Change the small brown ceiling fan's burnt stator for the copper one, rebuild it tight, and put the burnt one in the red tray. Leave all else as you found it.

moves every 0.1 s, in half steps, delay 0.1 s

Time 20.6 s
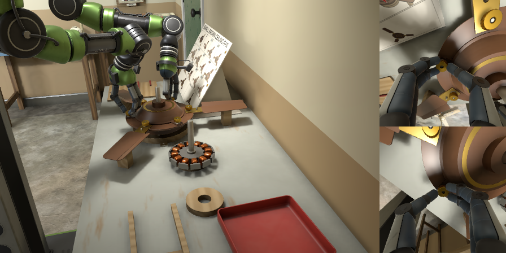C526 R450608502505600495578494438014t500484643i512514645m488516645e405531430 L484610528499600507496507400011t500515643i512487646m488488646e401529536

R501498501503662500500t500502499i500499500 L503498500499334499500t500483493i500515494m500516493
R503502503504654499500 L504498499499370496500t500492497i500507497m500507497
R503506503503644497500i500501500 L503498497499418496500t500501500i500499500m500499500
R503510503503626497500t500495502i500499501m500498501 L501496499499476496500t500502500i500498500m500499500
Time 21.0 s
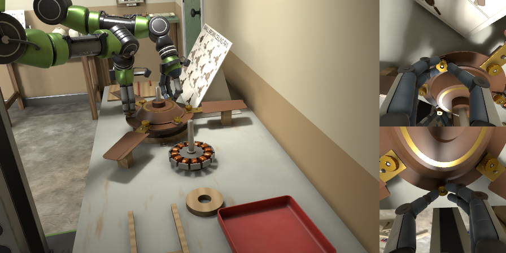C526 R450608502499600493506493400013t500485643i512513645m488516645e399531422 L485610528495600504570507429012t500516644i512486646m488487646e392531535

R501510501503588497500t500494503i500503502 L499494499499542499500t500503500i500498500m500499500
R500510500503552497500m500502501 L497490497500598500500
R501506501503526497500t500504499i500497499m500497499 L497486497500636500500
R499502501500504497500t500506498i500495498m500496498 L497486497500652500500t500499500m500500499
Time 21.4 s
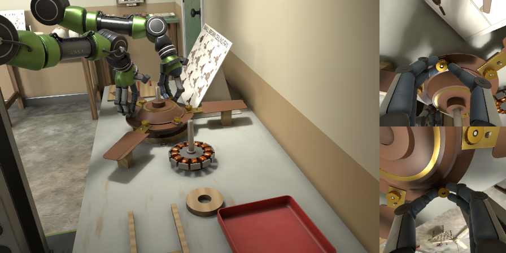C526 R451610502497600495460494409020t500479645i512516647m488517647e398531420 L485609528496600505555506417018t500519644i512483646m488484647e395530536

R497500500499466499500t500507498i500494498m500494498 L494490497497648500500t500498500
R497500500499428499500t500506498i500494498m500494498 L494494497496638501500
R497500500500392500500t500506498i500493498m500494498 L494500497497634503500
R496500501501366501500t500508498m500494498 L494506500499642501500i500499500m500499500
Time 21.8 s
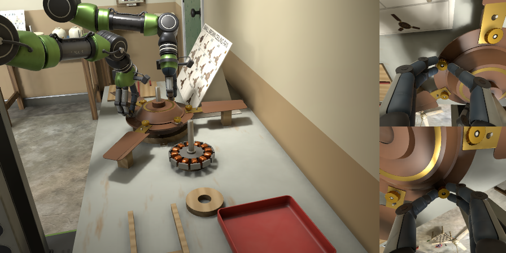C526 R451610502499600493477493403014t500483644i512514646m488515646e399531422 L485608528502600506482507402016t500517644i512484646m488484646e405528536

R494498500503348500500t500509497i500493498m500493498 L493508498500630503500t500504502i500503501m500503501
R494498500504340502500t500510497 L493508498500594503500
R496498498503334503500t500511496i500493497m500492498 L496506498498552504500i500504500
R494498497503334503500t500512495i500492497m500492497 L497504497500524503500i500505500m500499500
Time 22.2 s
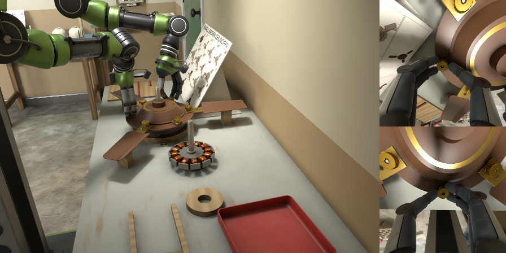C526 R450610502504600494551493414013t500483644i512513646m488514646e404532428 L484609529505600504427506432018t500521645i512485647m488485647e413525536

R496498496500334503500t500513495i500491497m500491497 L497502497499488501500t500497499i500503499m500503499
R496498496500334503500m500490497 L499500496500436500500t500488496i500509496m500510496
R497498494497356503500t500507497i500495498m500494498 L500500497500386500500t500480492i500515493m500517493
R496498496497404503500t500501500i500500499m500499500 L500498497500354500500t500480490i500517492m500519492
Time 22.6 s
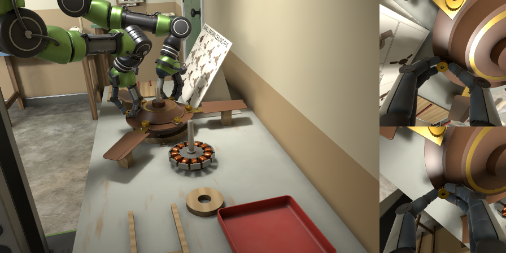C526 R450610502507600500599493485012t500483644i512512646m488514646e411531437 L485610529504600505434506425013t500517644i512488646m488486646e411526536

R497496497497474503500t500499500i500502500m500502500 L500498497500338500500t500481491i500516493m500519492
R499492499499550501500t500498500i500503500m500503500 L500498497499334499500
R500488500500606500500t500498500m500503500 L500498497499332499500i500514494m500519492
R499488501500640500500 L500496497499330499500
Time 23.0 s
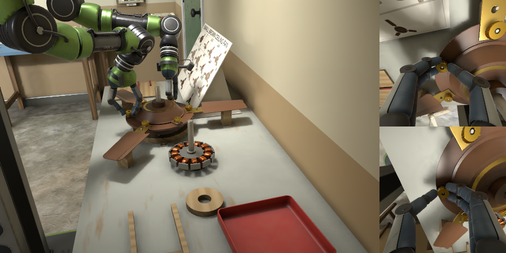C526 R450609502506600500600494498018t500481644i512515646m488516646e411531437 L485610529498600507511507401011t500516644i512490645m488487646e399529536

R499488501500654500500 L500496497497354497500t500489496i500508497m500511496
R499492501501660501500 L502496496497402497500t500499500i500501500m500501500
R499494501503662500500i500503500m500502500 L499494496497472497500t500501500i500499500m500499500
R500498500503662500500i500504500 L499492496499548499500t500503500i500498500m500498500
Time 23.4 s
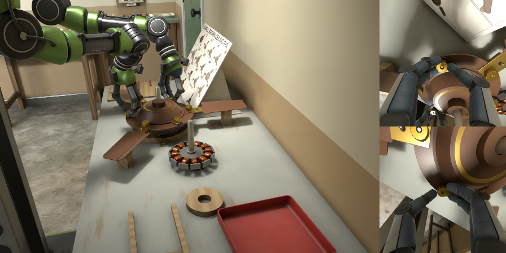C526 R450608502504600494568493427020t500480645i512516646m488518646e404532428 L485610529494600504573507432013t500517644i512488646m488485647e392531535

R501502501503656500500t500499501m500502500 L496488496499602499500i500499499m500498499
R503506500504646499500 L496488496499626499500
R501508501503632497500t500501501i500499501m500498500 L499488496499632499500
R500508503504600496500t500504500i500496500m500495500 L497492497497636500500t500498500i500501499
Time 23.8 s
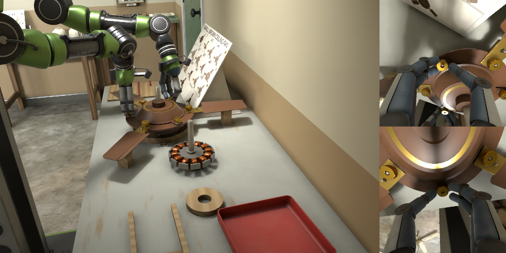C526 R451609502498600493492493401023t500479645i512519646m488520646e399531422 L485609529497600506535507406018t500519644i512485646m488483646e398530536

R498506504503562497500t500505500i500496500 L496494498497646500500
R500504503503532497500t500505500i500495500m500495500 L494500500499654501500i500501499
Rt500499500i500496500m500500499 L494506500499656501500t500501502i500500501m500501501
R499502499500478500500t500506498i500496499m500494498 L496508498500624503500t500503501i500502501m500504500
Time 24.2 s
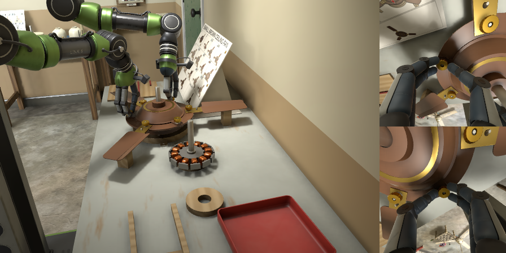C526 R451610503497600495458494409016t500484646i512516647m488517647e398531420 L484608529503600506459507409017t500518644i512486645m488482646e408527536

R496502498500438500500t500514494i500490496m500488496 L496508498498578504500i500497501
R497500500500402500500t500520491i500486494m500484494 L496504498500538503500t500502500m500505500
R494500500500372500500t500517492i500489495m500487495 L496502498499518501500t500494499i500504499m500504499
R494498500501354499500t500519491i500489495m500486494 L499500499500498500500t500485495i500512496m500510496
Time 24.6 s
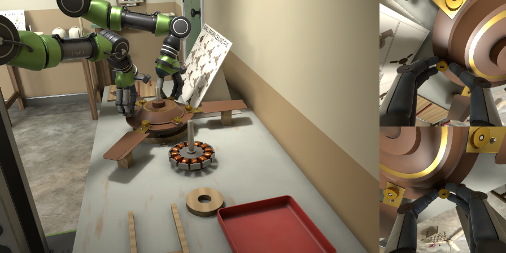C526 R451610502499600494487494401012t500485645i512513646m488515646e399531422 L484610529504600504424506435019t500521645i512483646m488485647e413525535

R493498498503340500500t500520490i500488495m500484494 L500500497500450500500t500478490i500518493m500516492
R494498497504334502500t500521489i500487494m500484493 L502500496500400500500i500517493m500516493
R496498496503332503500 L502498496500360500500t500486495i500513496m500511496
R496498496500332503500t500521490 L503498497500342500500i500513495m500511496
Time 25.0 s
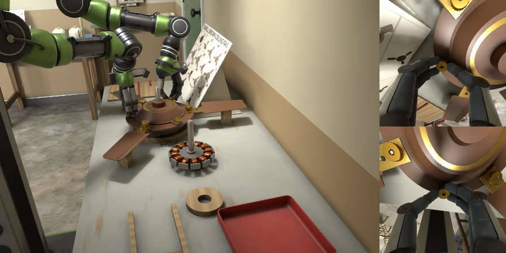C526 R450610503505600495564493423011t500485644i512512645m488514646e405531430 L484610529503600505444506417011t500515644i512486646m488487645e409527536

R497498494500334503500 L504498499500336500500t500484493i500515494m500513495
R497498494498346504500t500515494i500491497m500489496 L504498499499334499500t500481491i500516493m500515494
R499498493498390504500t500504498i500497499m500497499 L504498499499332499500t500480491i500517493
R499496496498448504500t500499500i500501500m500501500 L504498499499344499500t500486494i500512495m500511496
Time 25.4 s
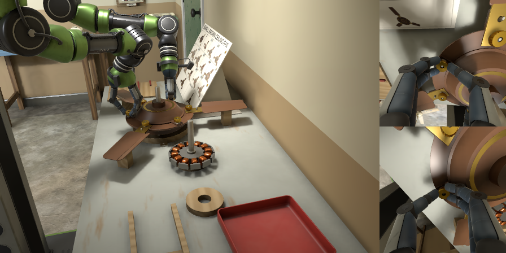C526 R450610502507600501600493498012t500485644i512513645m488514646e411530438 L485610528497600506527507404011t500516644i512487646m488488646e397530536

R500492497499526501500t500498500i500502500m500502500 L504498499499388496500t500496499i500504499m500503499
R500490500499590501500t500498500i500502500m500503500 L503498497499450496500t500501500i500499500m500499500
R499486501500632500500 L500494497500528497500t500503500i500498500m500498499
R499488501500652500500i500501499 L497490497500592500500t500504500i500498499m500499499
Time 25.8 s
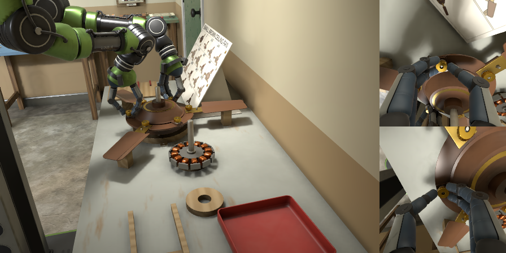C526 R450609502506600499599494487018t500481645i512516646m488517646e410531435 L485610529495600503574506433015t500517644i512485647m488484647e392531535

R499490501501658501500t500500499 L496486496500636500500
R499494501501662501500 L496486496499656499500t500501500i500499500
R500496503503662500500 L494490497497664500500t500499500
R500500503501660499500t500500501i500502501m500501500 L494496497496662501500
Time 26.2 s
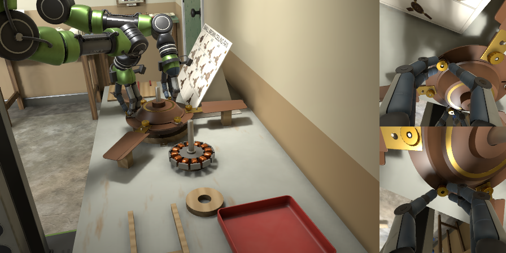C526 R451608502503600494556493418019t500481644i512516645m488518646e403532427 L485608529499600507518507402019t500520644i512483646m488484646e400529536

R500504503503650497500i500503501 L493502498497654503500i500498500m500498500
R501508501503638497500t500499501i500503501m500502500 L492506497497642503500t500501500i500497500m500497500
R500508503504610496500t500500501i500497501m500496501 L493508498498616504500t500503501i500504500m500503501
R500508503504572496500t500499501i500497501m500496501 L494506497498576504500i500504500m500503501
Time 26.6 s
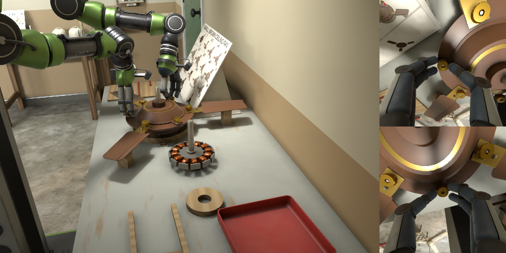C526 R451609502498600493480492402022t500480645i512519646m488519646e398531421 L485609529504600505442507419021t500520644i512481646m488482646e411526536

R500504503503540497500t500499500i500496500m500496500 L496504498500542503500
R499502501501518499500i500495500m500499500 L496502498500520503500i500504500
R497500500500490500500i500498500 L497500497500490500500m500500499
R497500500500450500500t500506498i500496498m500494498 L499500499500450500500t500498500i500501500m500503499
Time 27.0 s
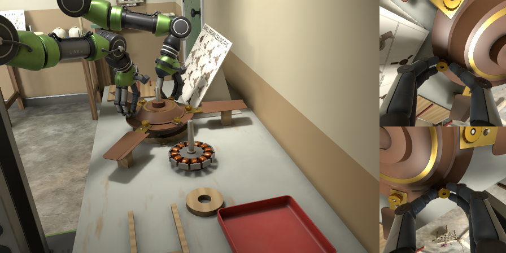C526 R451610502498600495458494410020t500479645i512515647m488517647e398531420 L484610529504600504423506436019t500522645i512485647m488484647e414525535

R496500501500414500500t500514495i500490496m500488496 L500500497500412500500t500491497i500506497m500509497
R496500501500382500500t500521491i500485493m500483493 L500500497500378500500t500483493i500513494m500515494
R496498501503358500500t500520491i500484493m500483493 L500500497500356500500t500481491i500515493m500518493
R496498501503344500500t500520491 L500498497499342499500
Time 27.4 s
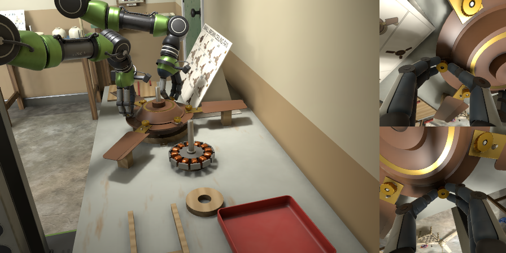C526 R451610502500600493499493400012t500484644i512512646m488513646e400531423 L485610528502600506458506410012t500516643i512489645m488486646e407527536

R496498498504336502500 L500498497499334499500m500518493
R496498498503334503500 L500498497499332499500t500483493i500513495
R496498498501332504500 L501498499497334497500t500485494i500511496m500516494
R497496497500332503500 L500496497497372497500t500494498i500505499m500507498
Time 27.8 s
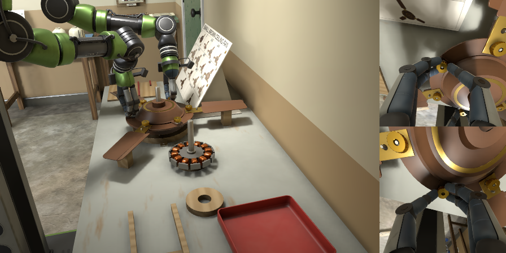C526 R450610502506600496575493434012t500484644i512512645m488512646e406531431 L485610529496600507541508409011t500516643i512489645m488486646e396530536

R497496497500336503500t500517493i500487495m500487495 Lt500501500i500499500m500499500
R497496497500374503500t500507497i500494498m500495498 Lt500502500i500499500m500498500
Rt500499500i500501500m500501500 Lt500502500i500499499
Rt500498500i500502500m500501500
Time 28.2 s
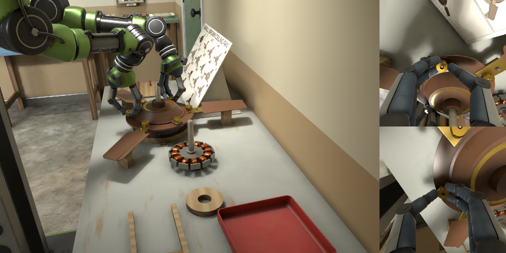C526 R450610502506600501600493507013t500483644i512513646m488513646e412530438 L485610529495600504576506435016t500518643i512487646m488483647e391531535

Rt500498500i500502500m500502500 Lt500500499
Lt500497499m500501499
Rt500499500 Lt500498500
Rt500501500
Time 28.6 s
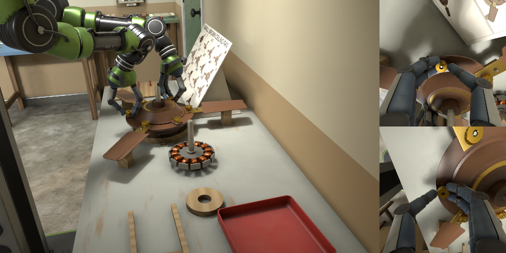C526 R450610502505600501599494516018t500480644i512516646m488516646e412530439 L485610529495600504576506436015t500517643i512486645m488483646e391531535

Rt500502500 Lt500499500m500502499
R499500499500504500500 L497498497499504499500t500499500
R499496499500538500500 L497494497500538500500i500502499
R499492501500586500500 L496490496500586500500t500499500
R499488501500626500500 L496488496500626500500
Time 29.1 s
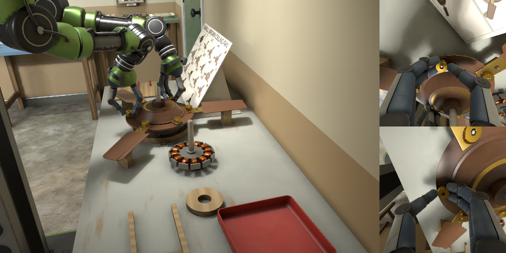C526 R450609502506600500600494501017t500482644i512516646m488516646e411530438 L485609529496600504565506425015t500517643i512486645m488483646e392531535

R499486501500650500500 L496486496500650500500t500498500
R499488501500658500500t500502499 L496488496497658500500
R499492501501660501500 L494492497497662500500t500497499
R500496500503660500500 L496500498497662503500i500502499m500500501
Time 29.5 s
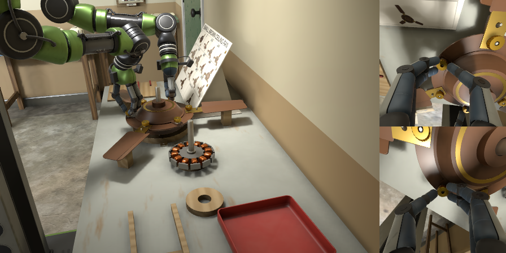C526 R450608502504600495569493428016t500482644i512515646m488516646e405531429 L485608528501600507491507401014t500516643i512486645m488484645e402529536

R501500501503660500500 L494506500497660503500t500503502i500497501
R501504501503652497500 L494508500498624504500t500505502i500496502m500503501
R501506501503642497500 L494508500500578503500t500498500i500500501m500503499
R501508501503622497500t500496502i500496500m500495500 L497506500500538503500i500503500m500503499
